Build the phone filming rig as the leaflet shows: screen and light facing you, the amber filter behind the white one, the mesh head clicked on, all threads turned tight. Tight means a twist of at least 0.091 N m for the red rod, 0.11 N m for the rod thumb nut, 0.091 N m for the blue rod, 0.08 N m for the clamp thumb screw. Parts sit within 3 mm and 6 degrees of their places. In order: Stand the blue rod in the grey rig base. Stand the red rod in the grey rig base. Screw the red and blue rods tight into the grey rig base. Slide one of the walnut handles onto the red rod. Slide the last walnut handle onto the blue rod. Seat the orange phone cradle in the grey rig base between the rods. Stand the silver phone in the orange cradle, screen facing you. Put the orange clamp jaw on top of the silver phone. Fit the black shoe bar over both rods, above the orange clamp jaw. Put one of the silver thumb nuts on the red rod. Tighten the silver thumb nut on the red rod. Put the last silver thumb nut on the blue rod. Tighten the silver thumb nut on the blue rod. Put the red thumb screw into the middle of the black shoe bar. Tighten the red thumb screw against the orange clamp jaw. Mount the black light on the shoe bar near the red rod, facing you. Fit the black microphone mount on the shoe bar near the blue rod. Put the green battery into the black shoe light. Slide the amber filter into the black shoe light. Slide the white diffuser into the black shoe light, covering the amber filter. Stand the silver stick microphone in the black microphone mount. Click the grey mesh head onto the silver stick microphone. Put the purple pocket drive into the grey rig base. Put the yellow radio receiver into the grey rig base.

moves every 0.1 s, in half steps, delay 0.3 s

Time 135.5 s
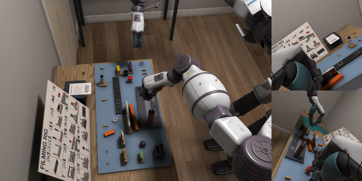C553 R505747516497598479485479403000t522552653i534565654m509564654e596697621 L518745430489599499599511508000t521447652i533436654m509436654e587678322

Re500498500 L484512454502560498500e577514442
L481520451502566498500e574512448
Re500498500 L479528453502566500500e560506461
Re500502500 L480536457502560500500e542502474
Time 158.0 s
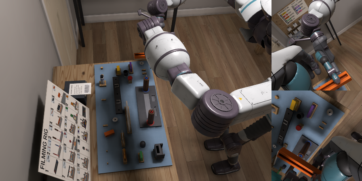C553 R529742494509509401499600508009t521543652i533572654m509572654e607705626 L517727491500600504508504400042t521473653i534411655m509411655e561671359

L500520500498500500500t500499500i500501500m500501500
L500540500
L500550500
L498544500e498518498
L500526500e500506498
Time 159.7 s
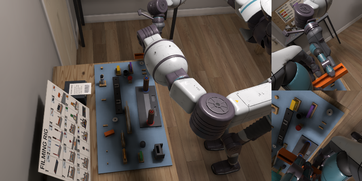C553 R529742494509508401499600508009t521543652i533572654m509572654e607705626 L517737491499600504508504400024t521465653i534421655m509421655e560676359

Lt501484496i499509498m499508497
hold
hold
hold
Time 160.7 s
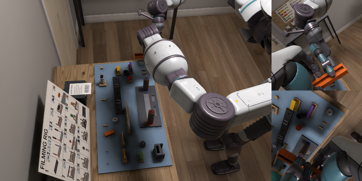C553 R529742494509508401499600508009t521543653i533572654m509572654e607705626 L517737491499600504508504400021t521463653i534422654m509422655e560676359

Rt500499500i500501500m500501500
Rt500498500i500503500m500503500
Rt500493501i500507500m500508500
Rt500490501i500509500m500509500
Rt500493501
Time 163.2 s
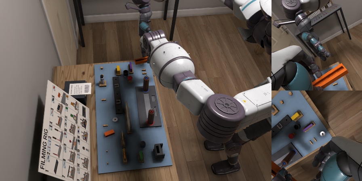C553 R523741512548533418483594528032t521531654i533584655m509584654e594705620 L517739484499600503533504406021t521464653i534422654m509422655e566668351

R480500491521442529500e448486460 L500514429498432500500
R482502491518440531500e460484468 L501514425498430500500
R486500492514440534500 L505514426498430502500
R489500494512442534500 L505520426498430500500
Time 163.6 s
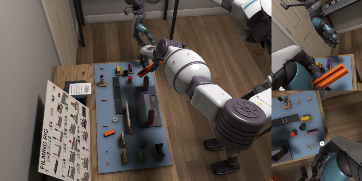C553 R520742513567554449457584532032t521531654i533584655m509584654e580705610 L518741470497600503571504430021t521464653i534422654m509422655e574662342

R489500494508442535500 L503532426496430501500e498510498
R487502496502440536500 L501550437496440499500e488514510
R487502498498440537500 L500566455496456499500e481528509
R490504500496442535500 L500574476496474501500e477540510
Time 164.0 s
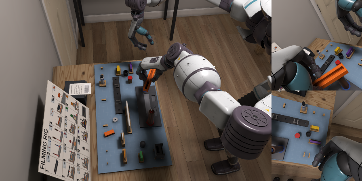C553 R517743513566573485428568515032t521531654i533584655m509584654e573703605 L518744454496600502596504474021t521464653i534422654m509422655e578663337

R492504501492444534500 L500578490e476538516
R492502501486442533500 L500578498498498500500e478542514
R493504505483442531500 L502578500e481546509
R491504508479442530500 L502572500e483544509
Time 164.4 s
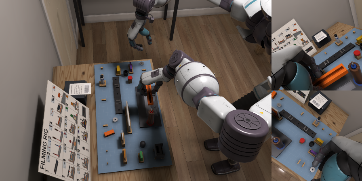C553 R514744513546588511414547480032t521531654i533584655m509584654e575702607 L518757443496600500600504507021t521464653i534422654m509422655e575668337

R491508508476442527500 L502570500
R489502508472442523500 L498546502500500500500
R490508510471442519500 L502528500
R486506513469444518500
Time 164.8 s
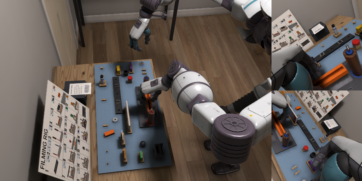C553 R511746514518597515424523440032t521531654i533584655m509584654e585704614 L518773443496600499600504508021t521464653i534422654m509422655e571677339

R486508513466444514500
R488508510469450510500
R487506508475460506500
R489504504482474503500e493510495
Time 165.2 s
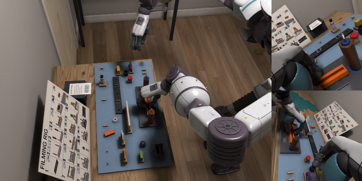C553 R507746515499600499454499411032t521531654i533584655m509584654e595706620 L518779443496600499600504508020t521463653i534422654m509422655e570682340

R494504501492488499500 Lt501485496i499508499m500509497
Lt500497499i500502500m500502499
Lt500504502i500499501m500499501
Lt500507503
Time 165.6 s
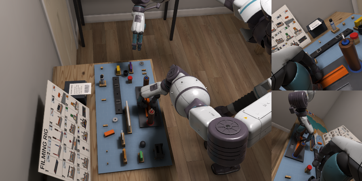C553 R505747516496598480483480403032t521531654i533584655m509584654e596710620 L518779443496600499600504508004t522452650i533428652m508428652e570682340

R500500500 Lt500505502
Lt500502501i500500501m500500501
Lt500499500
Li500501500m500501500
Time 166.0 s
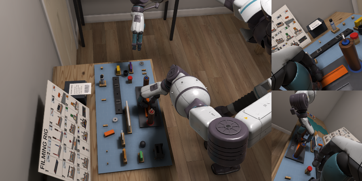C553 R505747516496598479485479403032t521531654i533584655m509584654e596710620 L518779443496600499600504508003t522453651i533429653m508429653e570682340

Lt500498500i500502500m500502500
hold
hold
Lt500498500i500502500m500501500
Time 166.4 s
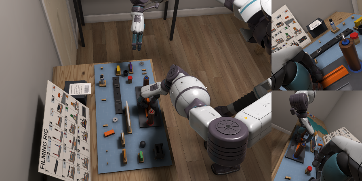C553 R505747516496598479485479403032t521531654i533584655m509584654e596710620 L518779443496600499600504508005t522455652i533429654m508429653e570682340

Lm500501500
Lt500497500m500501500
Lt500497499i500501500m500502500
hold
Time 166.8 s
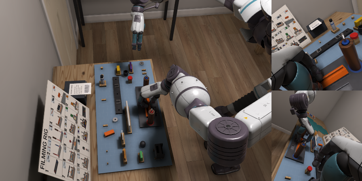C553 R505747516496598479484479403032t521531654i533584655m509584654e596710620 L518779443496600499600504508003t522454652i533431654m508431653e570682340

Lt500501500i500498500m501498500
Lt499507501i501493501m501492501
Lt499509501i501490500m500490501
L500502500t499508501m500492501
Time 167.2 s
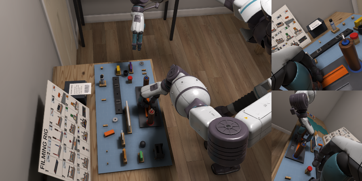C553 R505747516496598479484479403032t521531654i533584655m509584654e596710620 L518779443496600499600504508000t522452652i533433654m508433653e570682340

Li500496500
hold
hold
Lt500501500i500499500m500499500
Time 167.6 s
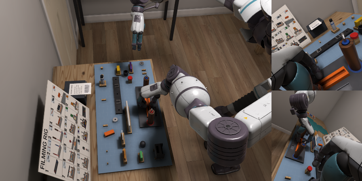C553 R505747516496598479484479403032t521531654i533584655m509584654e596710620 L518779443496600499600504508016t521460653i534424654m509424654e570682340

L500502500t500502500i500497500m500498500
L500504500t500501500i500498500
L502506500t500504500i500496500m500496500
L502506500t500502500i500499500m500499500
L502506500t500504500i500496500m500496500
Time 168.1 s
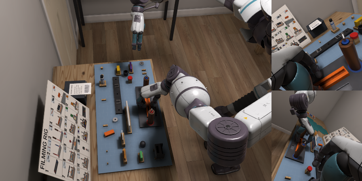C553 R505747516496598479484479403032t521531654i533584655m509584654e596710620 L518780443496600499600504508022t521463653i534421654m509421655e570682340

L500506500t500504500i500496500m500496500
L500504500
L500502500
hold
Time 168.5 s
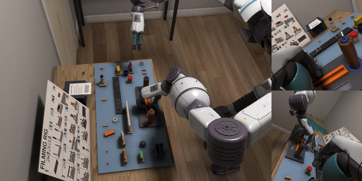C553 R505747516496598479484479403032t521531654i533584655m509584654e596710620 L519781443496600499600504508029t521467653i534417655m509417655e570683340

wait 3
L500500502
hold
hold
L498496500t501498500m500501500
L491470495t501496500i500504500m500504500
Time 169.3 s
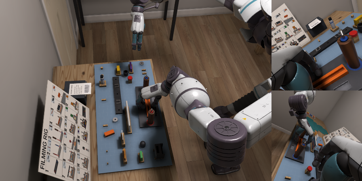C553 R505747516496598479484479403032t521531654i533584655m509584654e596710620 L519781443496600499600504508034t521469653i534415655m509415655e570683340

L481442485i500501500m500502500e516460487
L455430465500498502500t501491498i500503499m500503498e526454477
L432434447501496504500t500499500i500502500m500501500e533462468
L416448436501496504500t500497499m500502500e530474472
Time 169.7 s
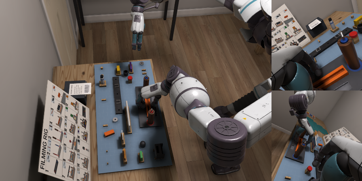C553 R505747516496598479484479403032t521531654i533584655m509584654e596710620 L518779443496600499600504508032t521468653i534415655m509416655e570682340

L413464434501496504500t500494499i499504500m500504500e524484477
L425484444t500502500i500499500m500499500
L444500457501498504500i500499500m500499500
L467504475
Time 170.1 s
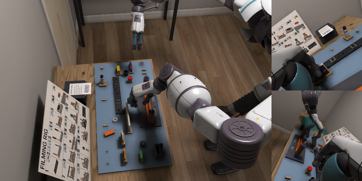C553 R505747516496598479484479403032t521531654i533584655m509584654e596710620 L505766433494600499599506510024t522463653i534418654m509419654e576674334

hold
hold
hold
hold
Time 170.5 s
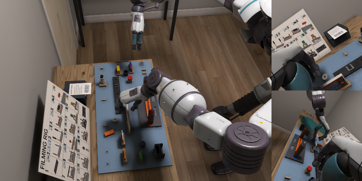C553 R505747516496598479484479403032t521531654i533584655m509584654e596711620 L492764424493600499599507511025t522464653i533418654m509419654e579675331

L502522500498500500500i500501500m500501500
L502542500t500499500e489516508
L500552500t500493499i500503499m500503499
L500546500t500499500i500502500m500501500
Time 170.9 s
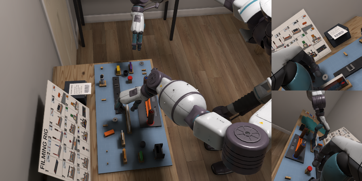C553 R505747516496598479484479403032t521531654i533584655m509584654e596711620 L492764424492600499599508512026t522465653i533418654m509419654e579675331

L502530498t500496499i500502499m500502499
R500500500 L500510498t500502501i500499501m500500501
L500500500t500500501i500499500
Lt500495499i500502500m500502500
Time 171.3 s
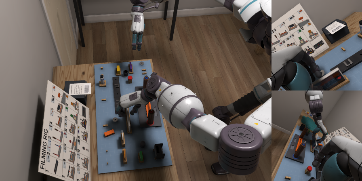C553 R505747516496598479484479403032t521531654i533584655m509584654e596711620 L492774424492600499599508511020t522461652i533421654m509421654e577680332

Lt500499500i500502500m500502500
Lt500497500i500503500m500505500
Li500503500
Li500504500m500505500
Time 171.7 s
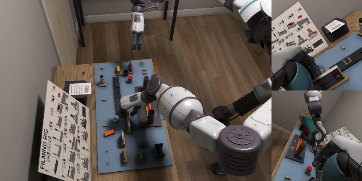C553 R505747516496598479484479403032t521531654i533584655m509584654e596711620 L493775424492600499599508511019t522461653i533421654m509421654e576681332

Lt500497500i500504500m500505500
Li500504500m500505500
Lt499497500i500504500m500505500
Lt499499500i500504500m500501500
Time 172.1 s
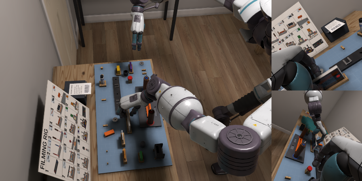C553 R505747516496598479484479403032t521531654i533584655m509584654e596711620 L493775424492600499599508511012t522458653i534425654m509426654e576681332

Lt500501500i500504500
Li500504500
Lt500495499i500501500m500504499
Lt501485496i499504498m499507497
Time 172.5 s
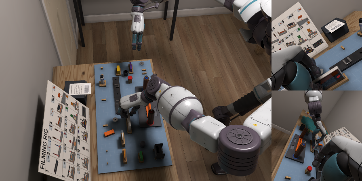C553 R505747516496598479484479403032t521531654i533584655m509584654e596711620 L492775424492600499599508511006t521457653i534430654m509431655e576681332

Lt502477492i498508496m499510495
Lt502477492i498510496m499511495
Lm499512494
hold
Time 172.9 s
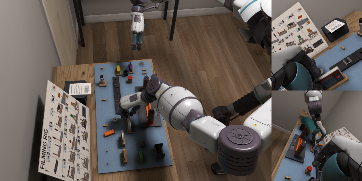C553 R505747516496598479484479403032t521531654i533584655m509584654e596711620 L493775424492600499599508511004t522456653i534431655m509432655e576681332

hold
L500490500
L500480500
L500470500e504476501
L505468503e503476504
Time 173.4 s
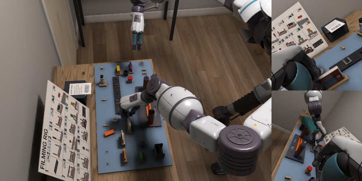C553 R505747516496598479484479403032t521531654i533584655m509584654e596711620 L493775424492600499599508511002t522454653i534432654m510432654e576681332

L527464526e501480504
L553464547500502500500e496478511
L570462563e491472518
L575462568500504500500e488476522
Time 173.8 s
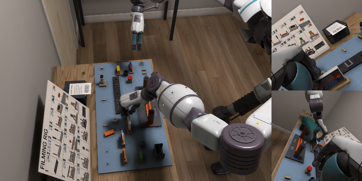C553 R505747516496598479485479403032t521531654i533584655m509584654e596710620 L493770424492600498599508511002t522454653i534431654m510432654e577677332

L579482569e481486528
L574504562e474494535
L553526546500502498500
L532538529
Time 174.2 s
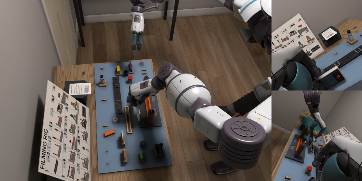C553 R505748516497598479484479403032t521531654i533584655m509584654e596710620 L506762436491600499599509510002t522454653i534431654m510432654e576673335

L514528512
hold
L500498500
hold
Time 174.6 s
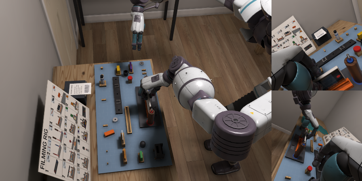C553 R505747516496598479484479403032t521531654i533584655m509584654e596710620 L518766445492600499599508509002t522454653i534431654m510432654e571674341

hold
L498504500499502496500
L496508499499502492500
L498510498
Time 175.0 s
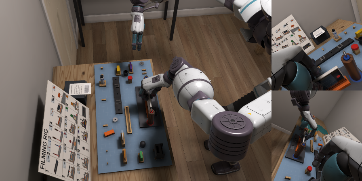C553 R505747516496598479485479403032t521531654i533584655m509584654e596710620 L518767446492600499599508508002t522454653i534431654m510432654e571675341

L500510500
L500512500
L500510500
L500510500e497504505
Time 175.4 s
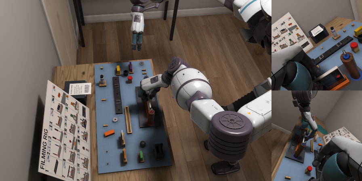C553 R505747516496598479484479403032t521531654i533584655m509584654e596710620 L518769446496600498600504508002t522454653i534431654m510432654e570676342

L502510500e498500502
L500508500
hold
L500498500
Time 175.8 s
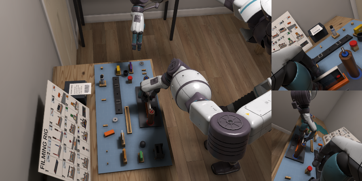C553 R505747516496598479484479403032t521531654i533584655m509584654e596710620 L518771446496600498600505508002t522454653i534431654m510432654e570677342

hold
L500500500
hold
hold
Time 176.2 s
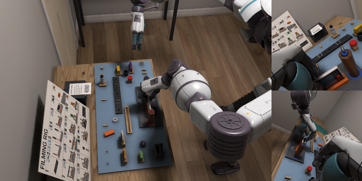C553 R505747516496598479484479403032t521531654i533584655m509584654e596710620 L518772446495600498600505508002t522454653i534431654m510432654e570677342

hold
Lt501489496i499505498m499506497
Lt500501500i500501500m500501500
Li500499500m500499500
hold
Lt500500499i500499500m500499500
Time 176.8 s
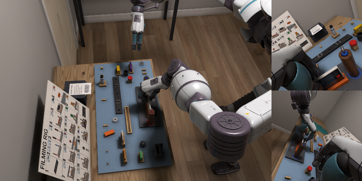C553 R505747516496598479484479403032t521531654i533584655m509584654e596710620 L518772446496600498600505508003t522455653i534431654m509432654e570677342

Li500499500m500499500
Lt500504500i500494500m500495500
Lt500508501i500492500m500490500
Lt500506501m500493500
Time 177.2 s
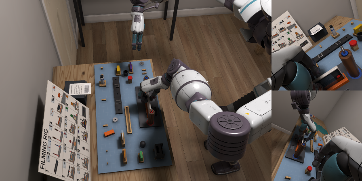C553 R505747516496598479484479403032t521531654i533584655m509584654e596710620 L518772446496600498600505508006t522457653i534430655m510430655e570677342

Lt500502500
hold
hold
hold
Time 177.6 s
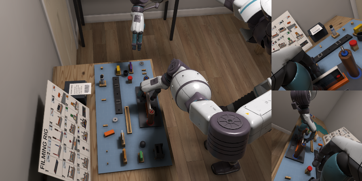C553 R505747516496598479484479403032t521531654i533584655m509584654e596710620 L518772446496600498600505508020t522463653i534423654m510422655e570677342

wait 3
L500482500
L500452500
L485434486500512500500t500504500i500497500m499496500e528458477
L461438464500530500500t500507500i500493500m499493500e550464449
L437462442500546500500t500508500i500492500m500492500e563484430
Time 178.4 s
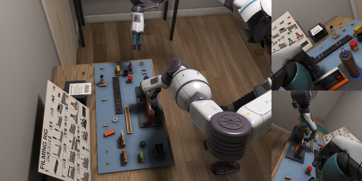C553 R505747516496598479484479403032t521531654i533584655m509584654e596710620 L518769446496600498600505508020t522462653i534422655m510422655e570677342

L420490429502556500500e563498430
L418510427504558499500e551508444
L426514436504552499500e533492470
L437518444502546502500e516488489
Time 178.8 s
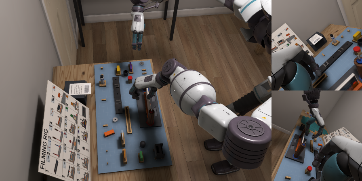C553 R505747516496598479484479403032t521531654i533584655m509584654e596710620 L509759438495600498599504483034t522469653i534415655m509414655e578670333

L443516451502540502500e507496495
L447512453502536502500e501510496
L449514454502534500500e496544491
L452516456502532500500e497578482
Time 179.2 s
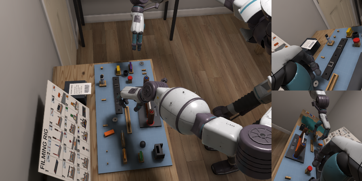C553 R505747516496598479484479403032t521531654i533584655m509584654e596710620 L494762425496600501586504449037t522471653i534413655m509413655e585668326

Re500500500 L450518456502534502500e495604483
L447528453500538502500e489614494
L444534449500540500500e481602509
L449538454500538500500
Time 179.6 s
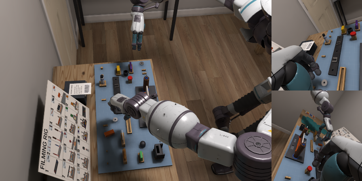C553 R505747516496598480484479403032t521531654i533584655m509584654e596710620 L484765416497600503571504429037t522471653i534413655m509413655e585677324

L455540461500532500500
L469530475500522502500
L488514490
hold
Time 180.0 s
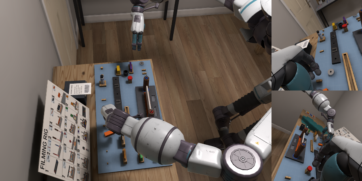C553 R505747516496598480484479403032t521531654i533584655m509584654e596710620 L473772407498600504548505413037t522471653i534413655m509413655e582698325

L500498500498500500500
hold
Lm500501500
L498514500t500498500i500501500m500502499
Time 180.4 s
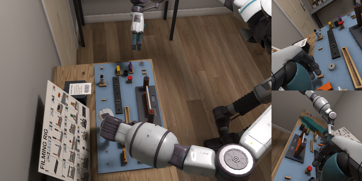C553 R505747516496598479485479403032t521531654i533584655m509584654e596710620 L470774404497600505542505409037t522471653i534413655m509413655e579703328

L498532500t500495500i499503500m500503499
L500546500t500499500i500501500m500501500
L500548498t500496500i500502500m500502500e493518507
L500534498t500502500i500499500m500499500
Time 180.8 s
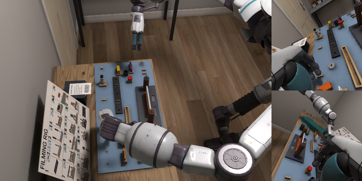C553 R505747516496598479484479403032t521531654i533584655m509584654e596710620 L469776404498600504542505409035t522470653i534414655m509414654e579703329

L500516500i500499500
Li500499500
hold
Lt500497500i500504500m500504500
